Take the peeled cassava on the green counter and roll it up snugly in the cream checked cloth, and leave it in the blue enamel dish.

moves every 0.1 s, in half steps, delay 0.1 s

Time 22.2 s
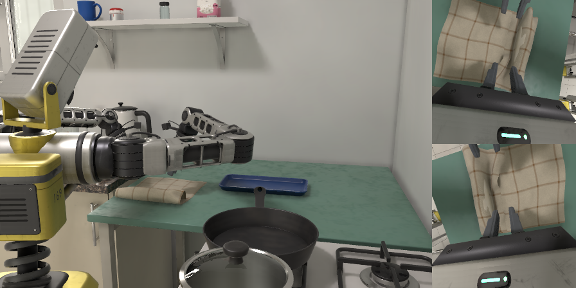C512 R461602590463592513527497596022e515562520 L432602596552584486473500404027e346547557

R443504478505500482540 L505498470493500477500
R460504484503500488540 L503500488
R478502490502500494516
hold
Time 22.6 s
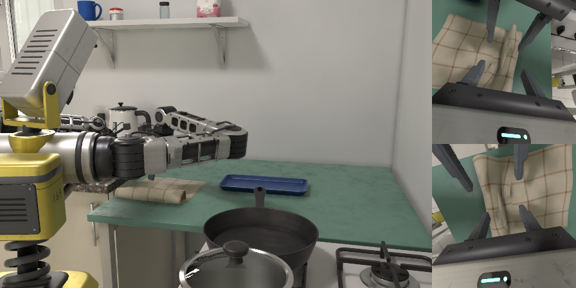C512 R448602585478596516526490596063e511561527 L433601587569570481474500404078e336551558

hold
hold
hold
hold
R495534485509500497500 L494526487522500495500
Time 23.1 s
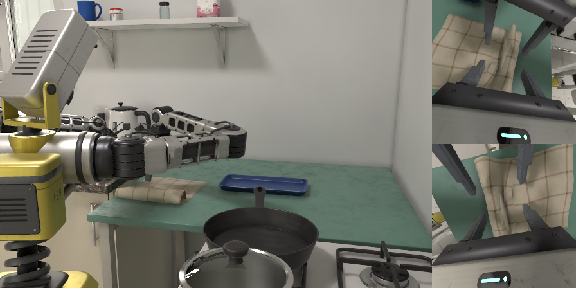C512 R446602584479596517527489596077e511561527 L433601587569570481473500404078e336551558

R492564471519500493500e518512471 L490548475545500489500
R493570477523500493500 L491552480555500485500
R498556492523500493500 L496544495553502484500
R500538500515500495500 L500532500541502488500
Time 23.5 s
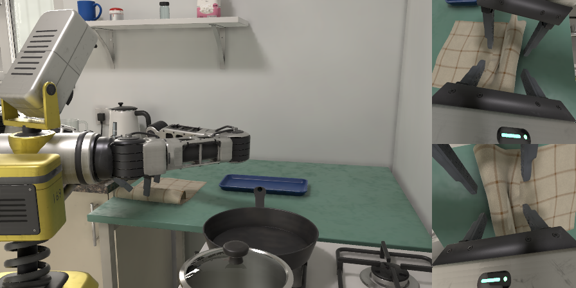C512 R445612580483594528526477594077e513563523 L432609584573568500474527407078e328549558

R500516500506500499460 L500520500526500493500
R500504500502500501460 L500508500512500496500
R500502500500500500460
R500500500500500500480
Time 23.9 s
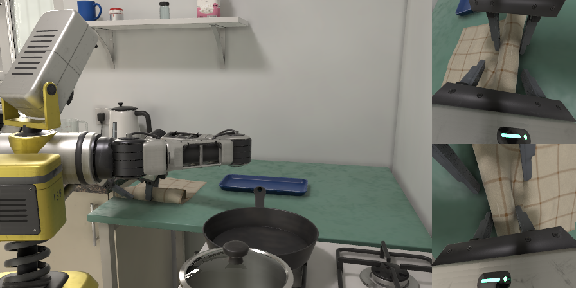C512 R445617580484592535526470592048e514565522 L432614584578562513476548416078e328545557

R500500500492500502500 L500500500500500500496
R503498499460500510500e484508525
R501494498426500519500
R498492496411500524500
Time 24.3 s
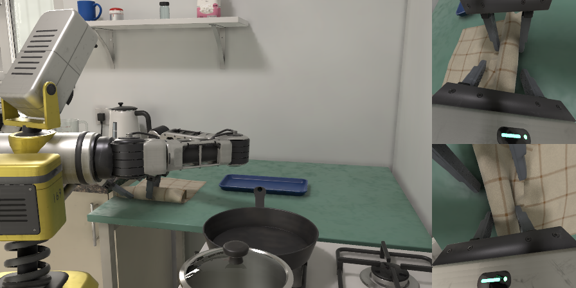C512 R445617580480597516527490596047e513565524 L431614584578561513476549416074e328546557

R496488495410500525500
R496484495417502525500e440510568 L500500500500500500482
R497484498427502522500
R497486501443500515500 L500500500500500500472
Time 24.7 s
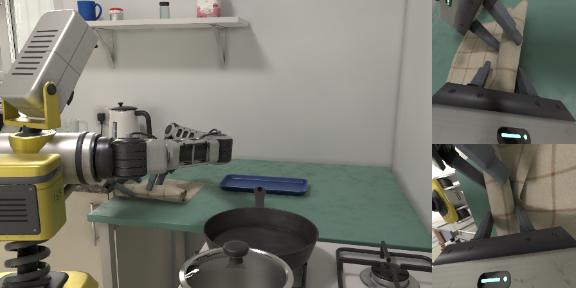C512 R445614579462581456523554581047e501568538 L432614584578562514476548416056e328545557

R500492500470500509500
hold
hold
R498498499498500499516
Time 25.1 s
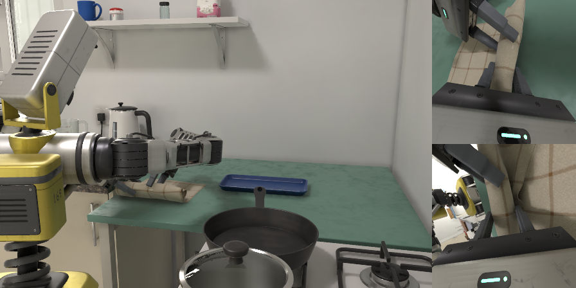C512 R445613579458569441519570569047e494571544 L432614584578562513476548416040e328546557

hold
R500500500
hold
R500504500511500498505 L501498498492500502500
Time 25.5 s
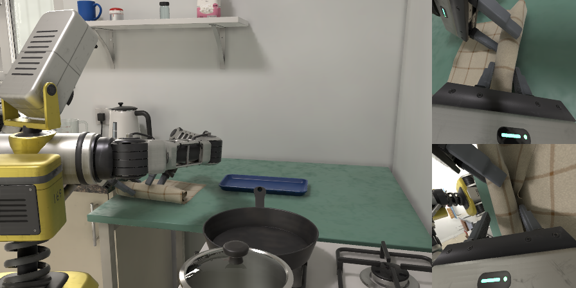C512 R444613579459569441519570569063e494570544 L431614584577562514476548416040e329546557

R500506500544500488500 L501502498471500508500
R503504502572500480500 L498504499455498511500
R502506504584500476500 L498504496446498513500
R501506506589500476500e561478427 L500504496443500515500e536536507
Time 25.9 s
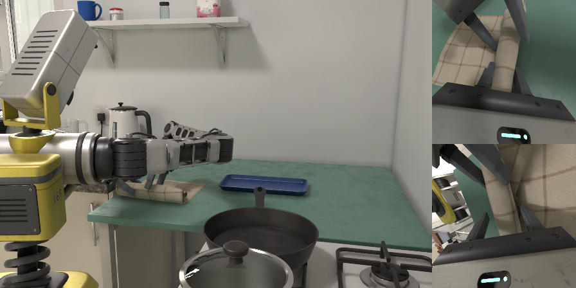C512 R445614579467590471525538589068e502568538 L431615584573568499474525407040e328552558

R501506506589498476500 L500506496443500515500
R502504504586498477493 L499504494445500515500
R499502502578498479500 L498504496449500513500
R499500502566498483467 L499502497457500511524
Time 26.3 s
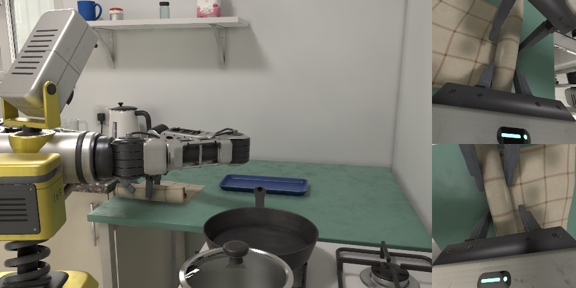C512 R445615580485593533526471592061e513565523 L431616583565569469474482405040e337560559

R499500502543498489500 L499502497474500507500
R502498504519500496500 L502500494488502504500
hold
R501498506
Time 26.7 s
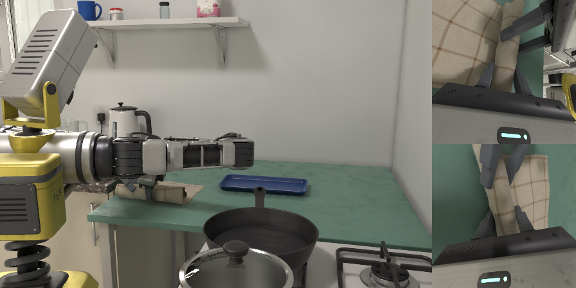C512 R445615580490583555522448583046e515567518 L431616583563566459476466409040e344564559

hold
L498502499500500500505
R502500501479500503500 L497500501514500497500
R502500501450500511500 L499498502530500493500
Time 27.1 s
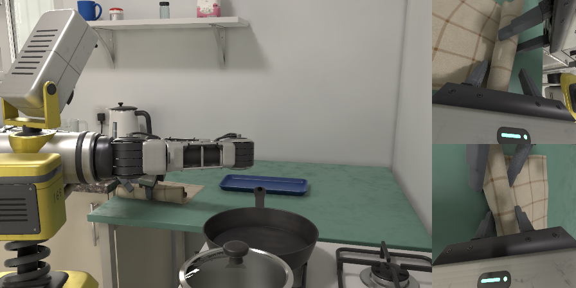C512 R445616580490583554523449583046e515567518 L431616583563566459475466409068e345564559

R498498499432502518500 L500498504541500488500
R498496496418502524500 L500498504549502486500
R497492493410500525500 L500496504555502485500e450464496
R497492493409500527500 L501494503555500485500
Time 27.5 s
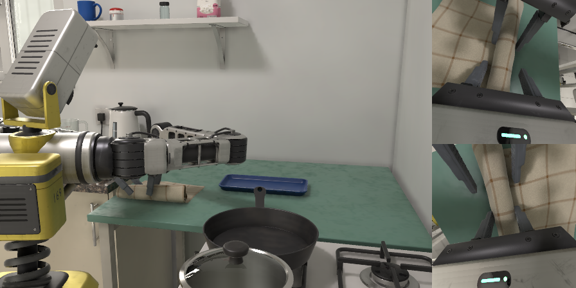C512 R445615580477597504527503596045e511565526 L431616583568571481473500404068e335560559

R496490495413502525500 L501494503552500486500
R498492496419502522500 L501494503547500485488
R498492499428502520500 L501494503542500486500
R499494497447500516500 L501494503531500492468
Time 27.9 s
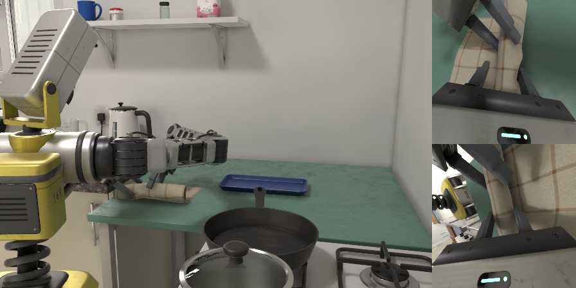C512 R445614579460575447521563574042e498569541 L431615584576565507475538411057e328551558

R499496497474500507500 L502496501517500496500
hold
hold
R499500497498500499523
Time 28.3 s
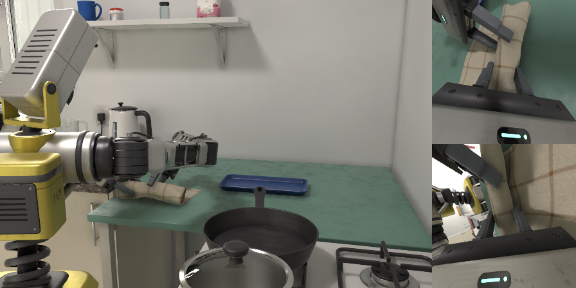C512 R445613579457563435517576562040e490572546 L431614583577562513475548416044e328545557

hold
hold
hold
R502504501515500495505 L502500501490500501500
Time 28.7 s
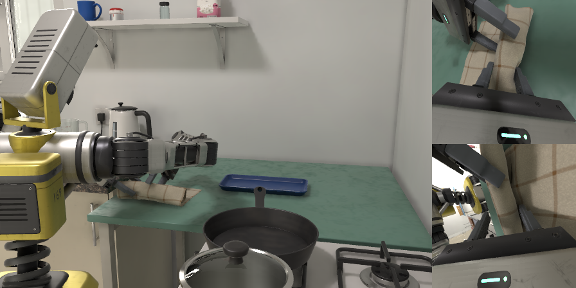C512 R444613579457563435517576562063e490572546 L432614584577562514476548416044e329545557

R502506501545500489500 L500502500472500506500
R502506501568500482500e571466445 L498502499460500510500
R503506502581500478500 L498504496452500512500
R502506504586500477500 L499504494448500514500
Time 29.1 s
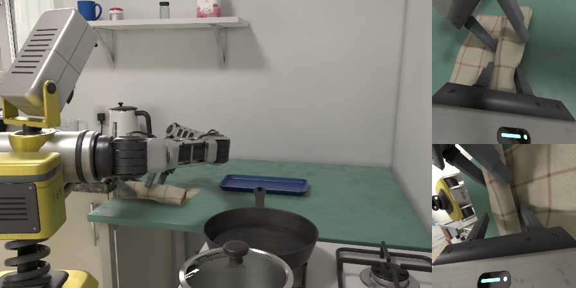C512 R445614579463582456522554581068e499569540 L432615584574567503474532409044e328552558

R501506506587500475500 L500504496448500514500
R502504504587500475500 L500502496449500513500
R501502503583498477493e536488444 L499504497449500513500
R499502502574498481500 L499504497455500511500
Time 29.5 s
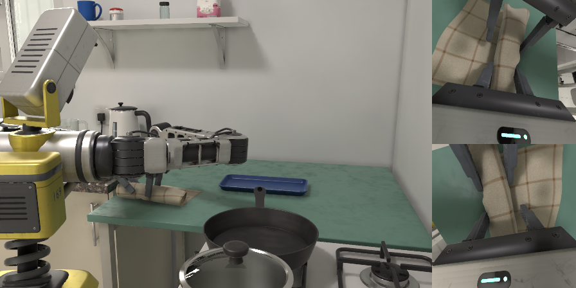C512 R445615580482595524527481594068e512565525 L431616583566570472474487404044e335560559

R499500502560498484500 L499502494465500511500
R497498501534498491500 L498498496480500506500
hold
L500500500
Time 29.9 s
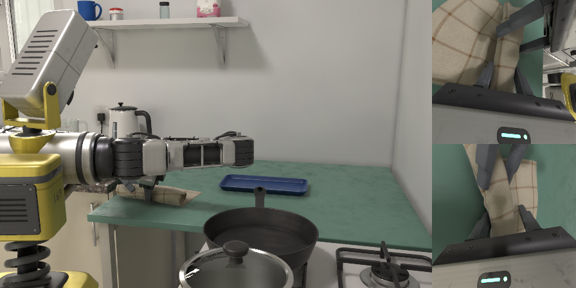C512 R445615580490582556522447582061e515566519 L431616583562566458476465409044e344565559

hold
R502500501
hold
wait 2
R500500500500500500467 L500500500500500500520
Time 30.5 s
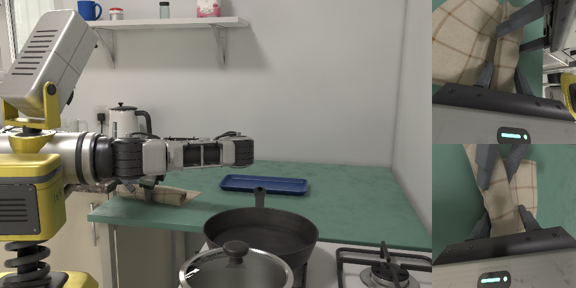C512 R445615581490582556522447582061e515566519 L431616583562566458475465409044e344565559

hold
hold
hold
L498500499502500501504
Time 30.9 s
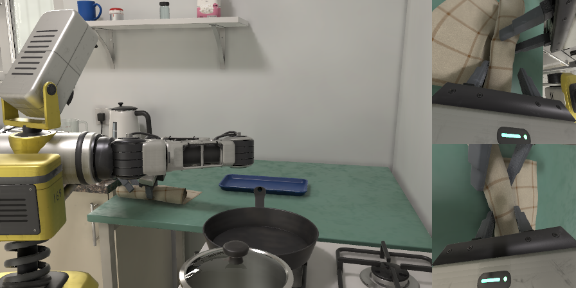C512 R445615580490582556522447582042e515566519 L431616583563566458475466409064e344565559

R502502501477502507500 L500498500514500497500e482484503
R501502498448502514500 L501498503531500492500
R499502497429502518500 L500498504543502489500
R499502494414500523500 L500496504549502486500
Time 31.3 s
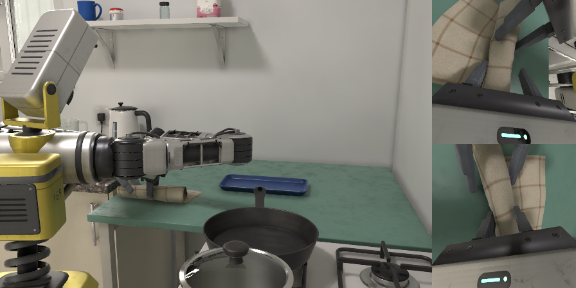C512 R445615581485593535525470592042e514564521 L431616583565569468474481405068e340562559

R497500493406500525500 L502496504555500485500
R495498492407500526500 L501496503555500485500
R495498492413500525500 L501494503552500486500e473460494
R496496495418500524500 L501494503547500485488
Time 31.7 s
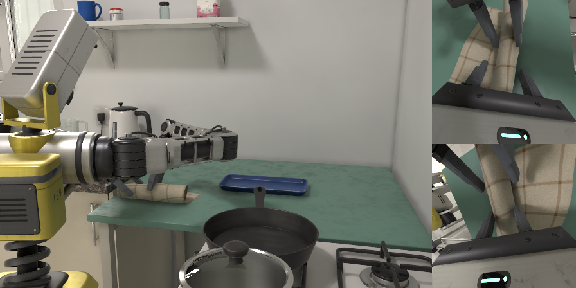C512 R445614580467590471525538589041e505565534 L431615584572569496474522406068e330556559

R498496496428500520500 L501494503542502486500
R498496496450500515500 L501494503530500491471
R498496496477500507500
hold
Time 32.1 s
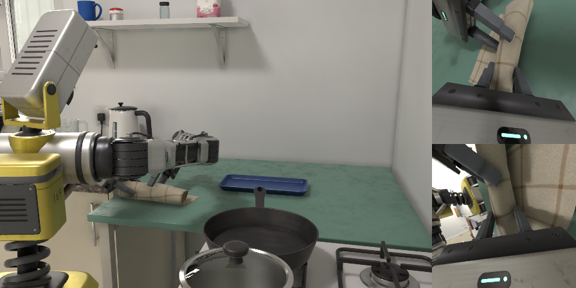C512 R445613580457564436518575563041e492571546 L431614583577562513476547415041e328547557

hold
R495498497498500503522
hold
hold
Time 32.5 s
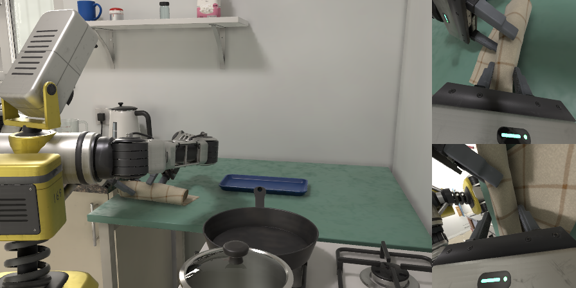C512 R444613579456563436518576563063e491571546 L431614584577562513476548415040e328546557

hold
R500502500516500494505 L500500500489500502500
R502506501547498485500 L500502500471500508500
R503506502570498480500 L498504499459500512500
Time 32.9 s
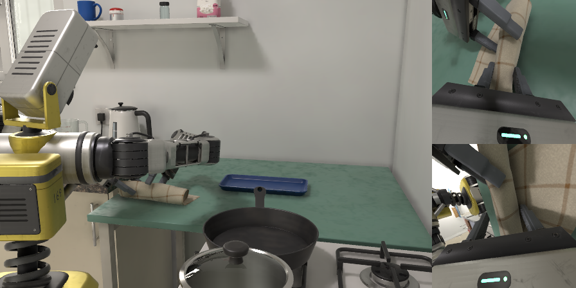C512 R444613579459570442520570569068e492571545 L432614584576564510476542413040e328547557

R502504504581500478500 L498504496452500512500
R501504506586500477500 L499504494449500513500
R502506504587500475500e557478430 L500504496448500514500
R501504503586498477500 L500504496448500514500
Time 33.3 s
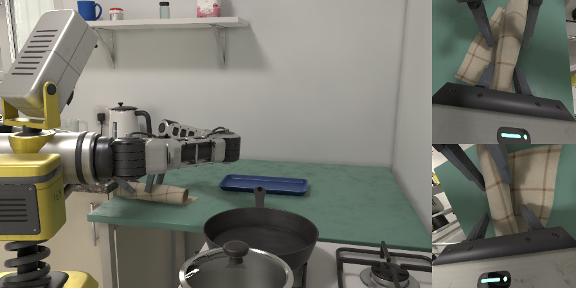C512 R445615580474596494527513595068e507566532 L431615584570570486474506404040e330558559

R499502502582498479493e533492445 L500504496451500514500
R499502502574498481500 L499502497456500512500
R499500502559498486462 L499502497466500509524
R499498502531498492500 L499502497481502504500
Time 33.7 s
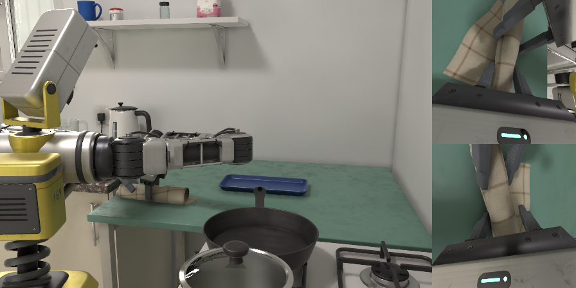C512 R445616580488587548523455586049e515564520 L431616583563567462476471407040e341563559

hold
R501498503501500498500
R502500501492500502500 L498500499506500499504
R501500498466502509500 L499498502520500494500
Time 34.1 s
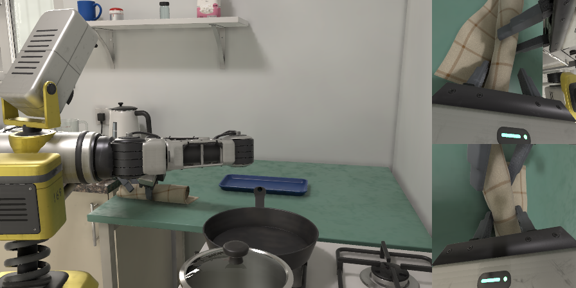C512 R445616581490583555522448582048e515565519 L431616583562566458475466410068e345565559

R501498498444502514500 L500498504534500491500e456470505
R499498497429500518500 L500498504545500489500
R498496496416500524500 L501498503551500487500
R496492495409502527500 L501494503555500485500
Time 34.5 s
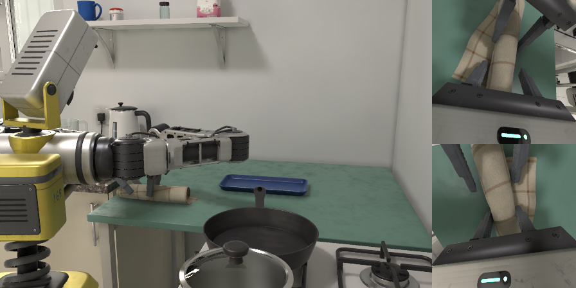C512 R445616580480597514526492596048e512563524 L431616583567570477473494404068e336560559

R496490495412502527500 L501494503553500484500
R498490496416500524500 L501494503552500486488
R497492498425500521500 L501494503546500487500
R498494499434502517500 L501494503538500489465
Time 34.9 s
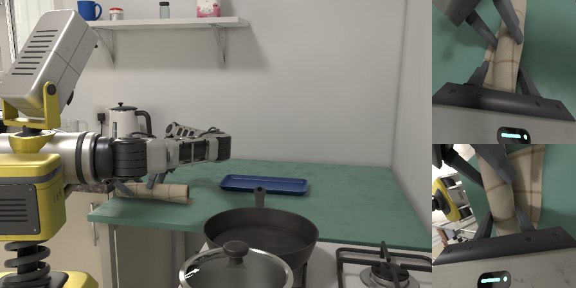C512 R445614579462579453521557579048e500567539 L432614584575567504475534409056e328553558

R501496498457502511500 L500496500524500492500
R500498496483500504515
hold
hold
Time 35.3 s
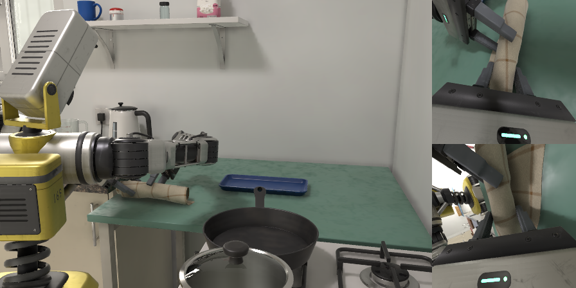C512 R444613579457563436517576563062e491571546 L431614583578562513476547415044e328547557

hold
R501502498500500500505 L501498503
R500504500524500492500 L501500503486498503500
R502506501556500483500e559470457 L500504500466500509500
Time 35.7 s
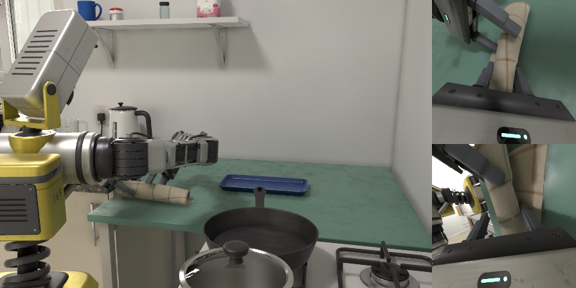C512 R444613579457565437518575564067e491571546 L432614584577562513476547415044e328546557

R503506502575500479500 L498504499455500511500
R502506504583500477500 L498504496451500514500
R501506506586500477500 L499506494448500514500
R502504504586500477500e554484430 L500504496448500514500
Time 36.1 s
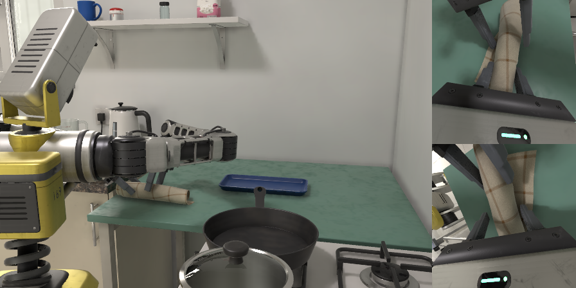C512 R445615580471594483526524593068e505565535 L431615584571570490474513404044e329556559

R502504504586500477500e543482437 L500504496448500514500
R501502503581498478493 L499502494451500514500
R499500502570498480500 L499500494457500511500
R497500501549498486500 L499502497471500508500
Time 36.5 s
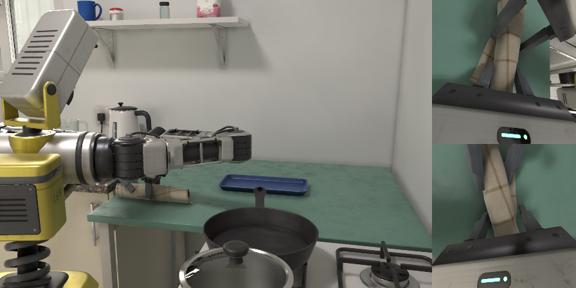C512 R445615581487590542525462589061e514563522 L431616583564568464475475407044e339563559

R497498501525498495500 L501502498486500503500
hold
hold
hold
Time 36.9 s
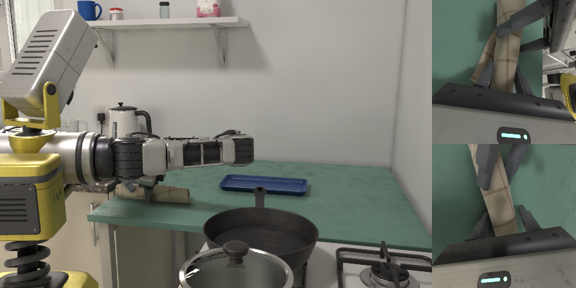C512 R445615581490582556522447582061e515565519 L431616583563566458476465409044e344566559

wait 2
R500500500500500500467 L498498499502502501520
hold
L500500500
hold
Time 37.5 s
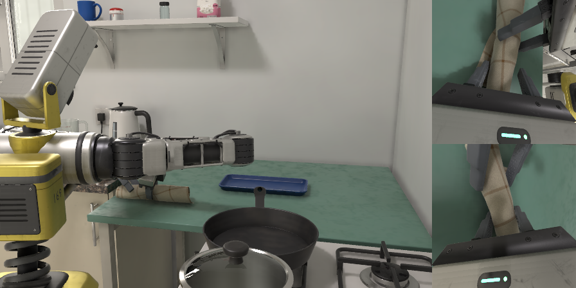C512 R445615581490582556522447582044e515565519 L431616583562566458475466409063e344565559

R502500501483500504500 L501500503509500497504
R503500499457502511500 L501498503529500492500
R499498497437502517500e485494531 L500496504545500489500e443466504
R499496494422500521500 L501494503557500485500
